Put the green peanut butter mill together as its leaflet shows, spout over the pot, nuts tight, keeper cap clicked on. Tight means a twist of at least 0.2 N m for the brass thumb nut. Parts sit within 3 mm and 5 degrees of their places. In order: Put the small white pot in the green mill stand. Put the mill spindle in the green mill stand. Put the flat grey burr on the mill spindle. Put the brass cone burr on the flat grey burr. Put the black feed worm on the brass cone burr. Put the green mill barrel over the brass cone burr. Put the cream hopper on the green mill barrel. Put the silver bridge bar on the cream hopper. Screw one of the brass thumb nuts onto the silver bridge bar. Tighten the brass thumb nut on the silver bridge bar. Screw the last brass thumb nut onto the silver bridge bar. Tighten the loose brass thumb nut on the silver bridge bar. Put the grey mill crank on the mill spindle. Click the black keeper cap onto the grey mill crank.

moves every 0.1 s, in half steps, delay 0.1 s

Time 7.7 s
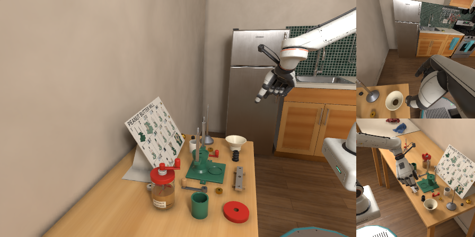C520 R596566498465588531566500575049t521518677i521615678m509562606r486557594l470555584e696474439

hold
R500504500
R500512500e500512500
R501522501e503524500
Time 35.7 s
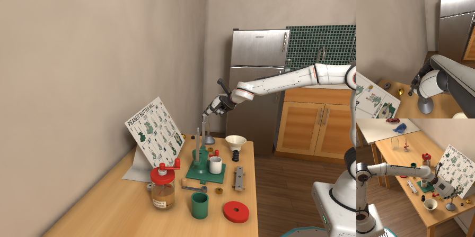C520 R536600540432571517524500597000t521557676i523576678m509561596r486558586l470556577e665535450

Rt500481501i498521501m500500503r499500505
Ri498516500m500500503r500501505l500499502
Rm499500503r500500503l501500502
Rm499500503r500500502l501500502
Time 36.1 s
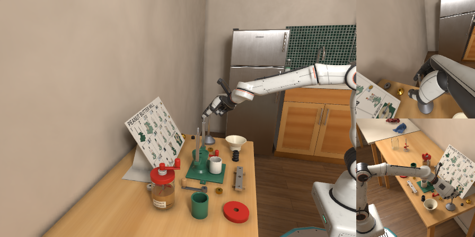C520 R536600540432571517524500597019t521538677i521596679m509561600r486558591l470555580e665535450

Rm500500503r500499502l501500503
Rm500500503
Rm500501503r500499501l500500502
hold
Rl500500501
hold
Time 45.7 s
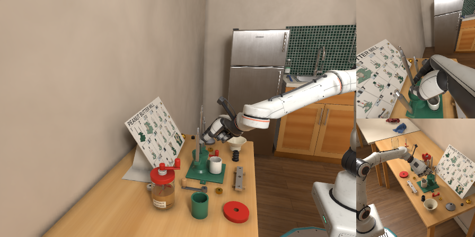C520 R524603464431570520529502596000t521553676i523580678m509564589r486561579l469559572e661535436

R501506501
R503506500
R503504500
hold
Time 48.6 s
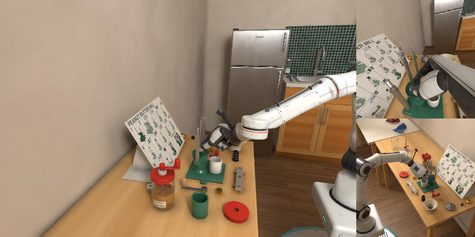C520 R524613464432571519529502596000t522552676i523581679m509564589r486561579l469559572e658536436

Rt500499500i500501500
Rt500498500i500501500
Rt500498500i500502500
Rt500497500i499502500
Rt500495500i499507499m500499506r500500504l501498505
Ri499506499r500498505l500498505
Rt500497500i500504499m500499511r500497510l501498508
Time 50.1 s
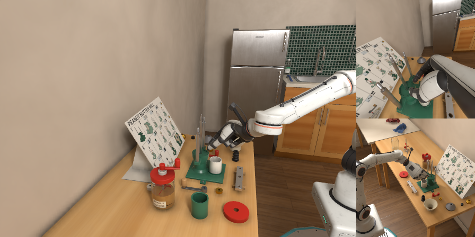C520 R535607461432570519529502596008t521545676i522588678m509563603r486558593l469556584e669533437

R513496499
hold
hold
hold
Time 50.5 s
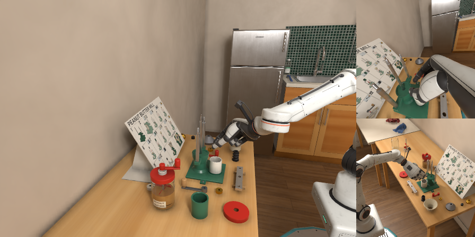C520 R538606460432571519529502596008t521545676i522588678m509562605r486557594l470555584e672533437

hold
R503498521500496500500t500496500i499503500
R504498548500488500500t500491500i499509500
R507498578499482499500t500486500i499514500
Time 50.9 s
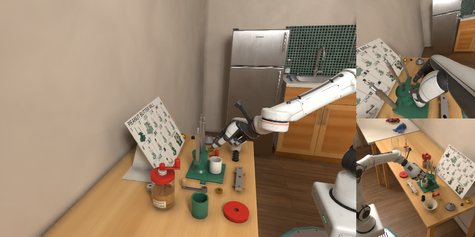C520 R538606463432571518526502596011t521543676i522589678m509562605r486557594l470555584e673533438

R507498597500480497500t500483500i500517500
R507502608500480497500i500513500
R503504609501484499500i500507500
R494498609501488499500
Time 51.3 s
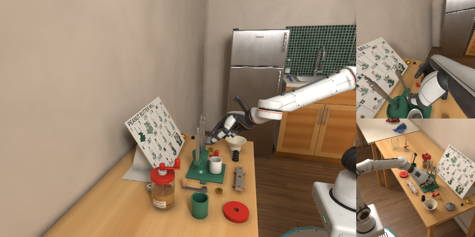C520 R539607483431572507511502599038t521526676i521608678m509562605r486557594l470555584e681532440

R481490607501490499500
R469482602501492499500
R461478599503496497500
R456482597503498497500
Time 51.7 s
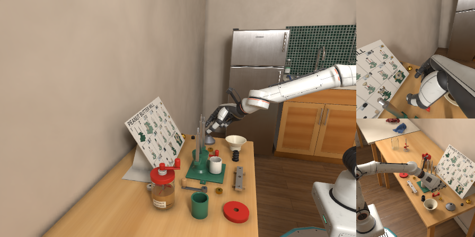C520 R534605505432574501503502600039t521524676i521609678m509562605r486557594l470555584e677532442

R458490596501496499500
R463502602501496501500
R470512604503498503500
R475522602503498503500
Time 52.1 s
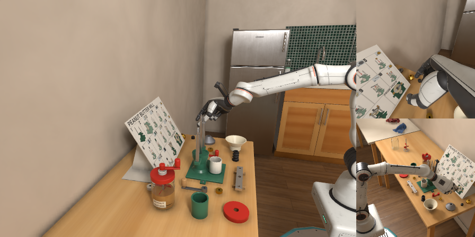C520 R525604527434575498499502600039t521524676i521609678m509562605r486557594l470555584e664535449

R475528602501496504500
R472534597503496506500
R466536593503496506500
R454540586503496506500
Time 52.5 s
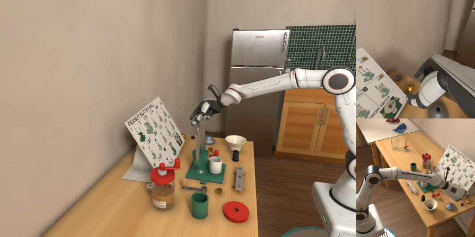C520 R519612548433574496495501600039t521524676i521609678m509562605r486557594l470555584e652540460

R440540577503494506500
R425538561503494506500
R419534545501496504500
R412532532501496504500
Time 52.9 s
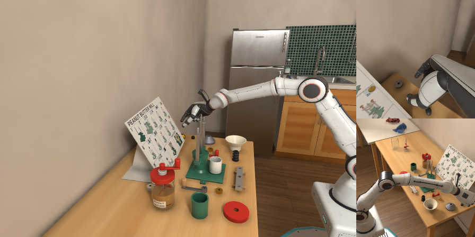C520 R504621562431572492489501599039t521524676i521609678m509562605r486557594l470555584e639552473

R416528523503496506500
R436520516
R456512511501498504500
R479504506
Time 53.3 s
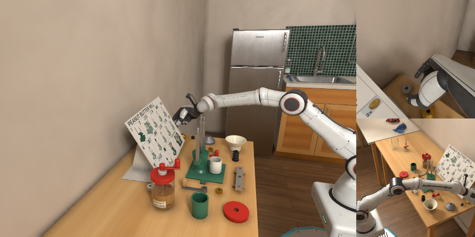C520 R488627567431571490486501599039t521524676i521609678m509562605r486557594l470555584e625568481

hold
R501496499501502501500
hold
hold
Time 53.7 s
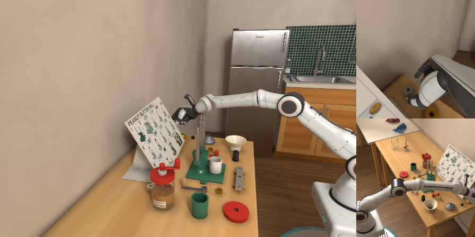C520 R486627567430571490486500599039t521524676i521609678m509562605r486557594l470555584e623571482

hold
R489508497
R478520496
R471530495
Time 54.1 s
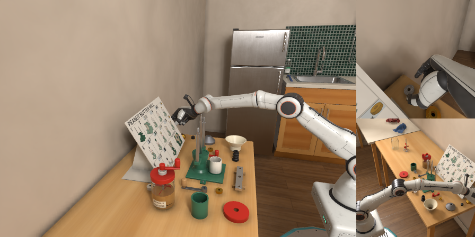C520 R484629567430571490486501599039t521524676i521609678m509562605r486557594l470555584e623572482

R471530495501500501500
R476526495
R482520495
R489508497
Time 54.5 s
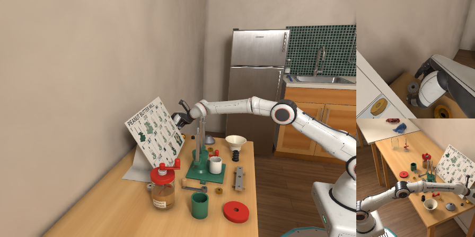C520 R478635566430571490486500599039t521524676i521609678m509562605r486557594l470555584e618580484

hold
hold
hold
R503498500
R503500500
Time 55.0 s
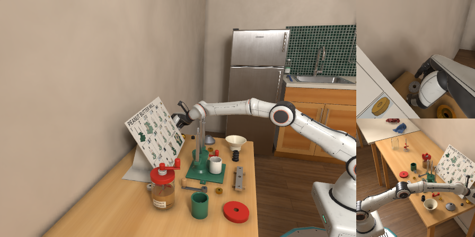C520 R477636566430570490486500599039t521524676i521609678m509562605r486557594l470555584e617582484

R501504499
R501506499
R501506499
R501504499
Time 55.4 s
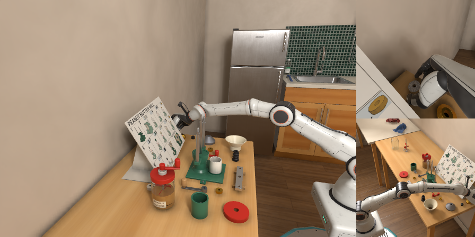C520 R477637566430570490486500599039t521524676i521609678m509562605r486557594l470555584e617582484

R501504499
R501504499
R501504499
R501498499
hold
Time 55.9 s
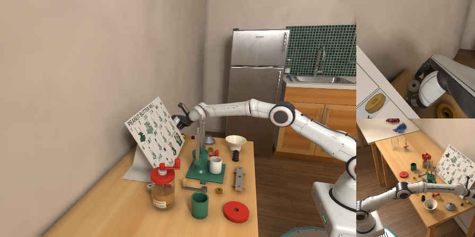C520 R477638566430570490486500599039t522524676i522609678m509562605r486557594l470555584e616583484

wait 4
Rt499501500
Rt500506500i500495500
hold
Ri500495500
Rt500504500i500495500
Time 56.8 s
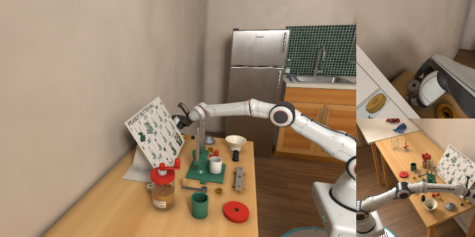C520 R477638566430570490486500599033t522529676i522605678m509562605r486557594l470555584e616583484

Rt499504500
Ri499495500
Rt499504500i499495500
R503498500t500504500i500495500
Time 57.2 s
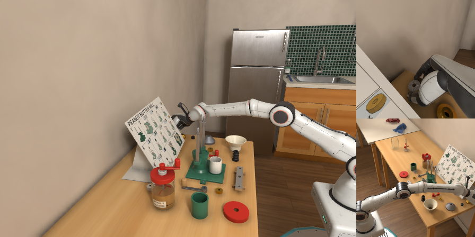C520 R477638566430570490486500599027t522532677i521600678m509562605r486557594l470555584e616583484

Rt499499500i500494500
Rt499501500i500498500
Rt500511498i501489498m500500498r500501497l500500498
Rt501522495i502481495m500499495r500500496l501500496
Rt502526493i504476493r500500496l501501496
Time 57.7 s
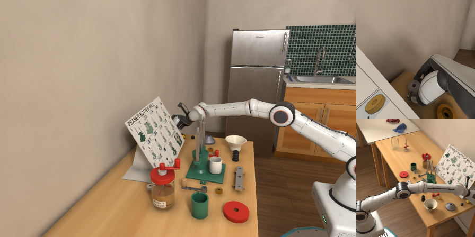C520 R477638566430570490486500599024t522533677i521596678m509561605r486557593l470555584e617583484

Rm500500495r500500496l501501496
Rt501519496i502482495m500500495r500500496l501501496
Rt500515497i501484496r500501496
Rt501518496i502482495m500500496r500501496l500501497
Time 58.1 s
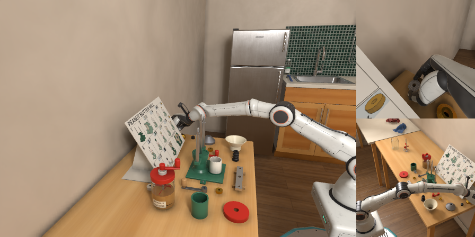C520 R477638566430570490486500599021t522536676i522596678m509561598r486557588l470557579e617583484

Rt500512498i501488497m500500496r500501496l500501497
Rm500500496r499501496l500501497
R501484499m500501496r499501496l500501497
R501466499r499501497
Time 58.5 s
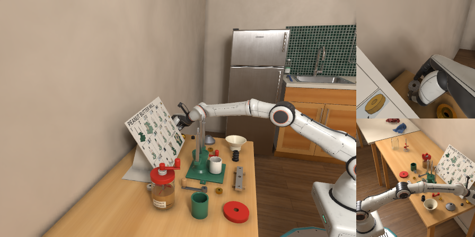C520 R477638566430570490486500599022t522535677i521596678m510561593r486558583l470558575e617583484

R508446500501498501500t502514497i502487497m500502498r500502498l500501498
R520438501500496500500t502517496i502485496m500502498l500501499
R530442503500496500500t503520496i503482496r500502499
R532448503500494500500t502522495i503480495
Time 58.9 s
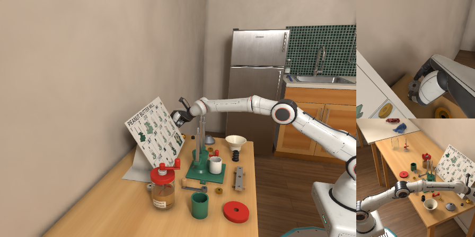C520 R479629566430570489485500599023t521535677i521596678m510563589r486560580l469559572e619579483

R538448503500494500500t503524494i504477494
R541444500500494500500t503526493i504474492
R546436491500494500500
R549428479
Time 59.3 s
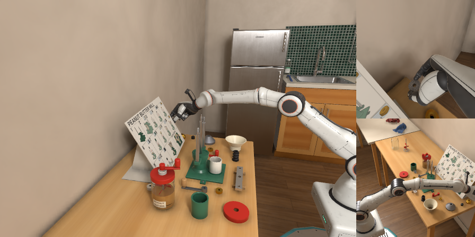C520 R487618567430570487481500598022t521536677i521596678m510564589r486561579l469560572e625569482

R551422464
R549422447
R542428431500502497500
R536434418500506497500
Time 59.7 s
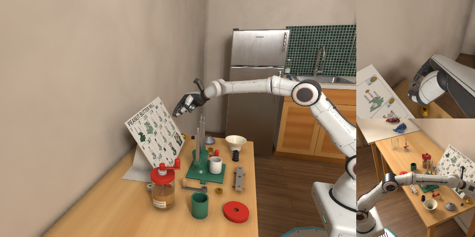C520 R497602559430570486480499598022t521536677i521596678m510564589r486561579l469560572e636555475

R529444411500508497500
R524450405497508497500
R521452402497510497500
R520454400500512497500
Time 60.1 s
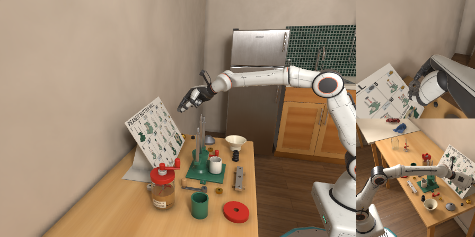C520 R504590541429570490486499599022t521536677i521596678m510564589r486561579l469560572e647543462

R518454399500512497500
R520454400499512499500
R522452403499512499500
R524450405499512499500
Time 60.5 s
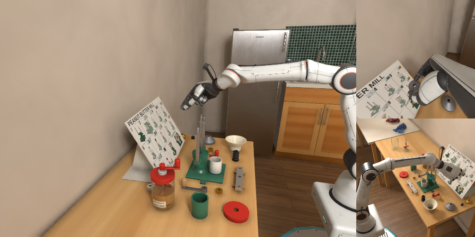C520 R508580520429570498496499600022t521536677i521596678m510564589r486561579l469560572e655537451

R527448405499512499500
R528446406499512499500
R528446409499512499500
R528448406500512500500
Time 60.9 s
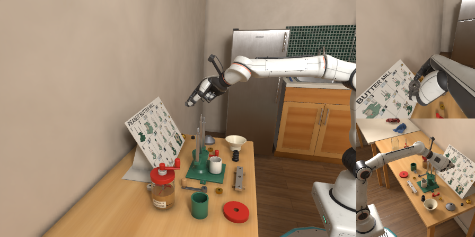C520 R514570500429570505506500600022t521536677i521596678m510564589r486561579l469560572e662535444

R529454402500512500500
R530462399499514499500
R527482402499518499500
R525506406499520499500
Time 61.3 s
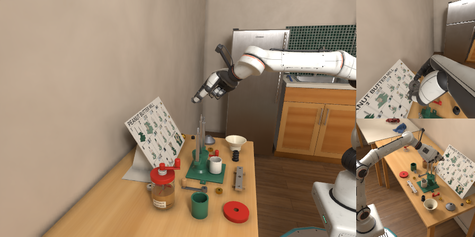C520 R520560479430570512516500599022t521536677i521596678m510564589r486561579l469560572e665534440

R517526433499516499500
R507536466500510500500
R502528493
R501514501
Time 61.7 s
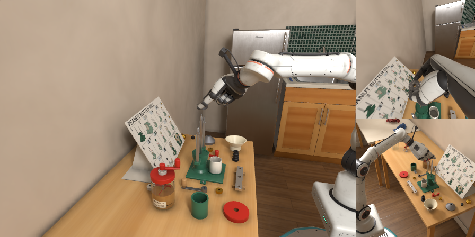C520 R524564465432570521528499596022t521536677i521596678m510564589r486561579l469560572e663535436

hold
R503496500
hold
hold
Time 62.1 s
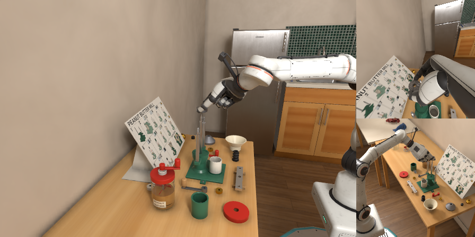C520 R524566465432571520528500596022t521536677i521596678m510564589r486561579l469560572e663535436

R501500501
R501508501
R500518503499502499500
R501524501
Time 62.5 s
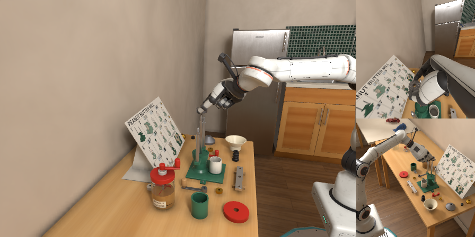C520 R523568465432571520528500596022t521536677i521596678m510564589r486561579l469560572e663535436

R501526501
R504526502
R504526502
R503530500
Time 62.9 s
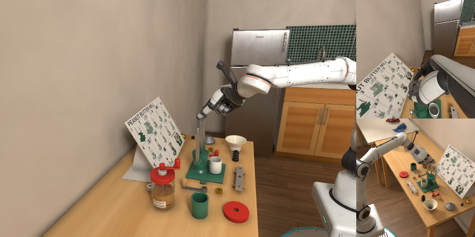C520 R523574465433571521529500596022t521536677i521596678m510564589r486561579l469560572e662535436

R503536500
R503548500
R504558502
R504564502
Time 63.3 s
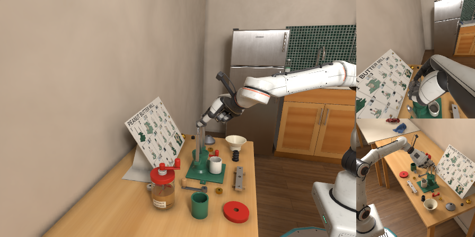C520 R523584465433571521529500596022t521536677i521596678m510564589r486561579l469560572e662535436

R504562502
R503562500
R503562500
R504562502
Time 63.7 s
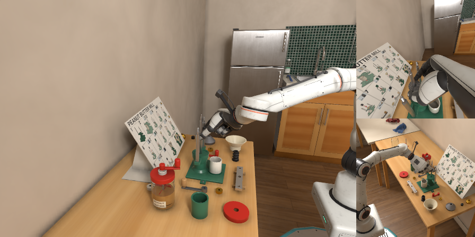C520 R523598465433571521529500596022t521536677i521596678m510564589r486561579l469560572e660535436

R504562502
R501550501
R503536500
R504518502
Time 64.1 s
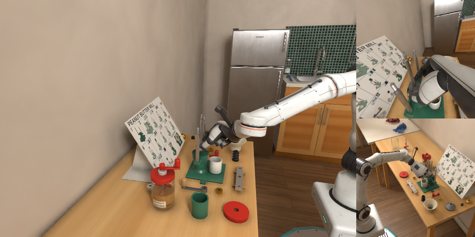C520 R523611465433571521529500596022t521536677i521596678m510564589r486561579l469560572e657536435

hold
hold
hold
hold
